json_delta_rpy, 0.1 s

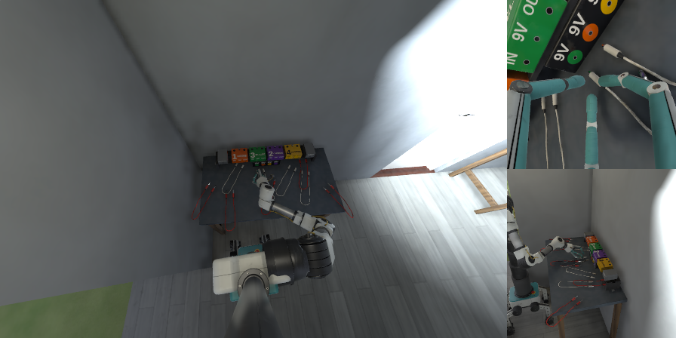R 604 -134 41, 77 4 -64, -64 -4 -77, 22, tips 0 -17 200, 15 9 200, -15 9 200. Base. Camera 40 -17 1188, 47 -7 -88, -15 -99 0

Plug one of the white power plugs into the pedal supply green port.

{"arm": {"position": {"x": 4.1, "y": 0.8, "z": -9.3}, "rotation": {"roll": 0.1, "pitch": 0.1, "yaw": 0.5}}}
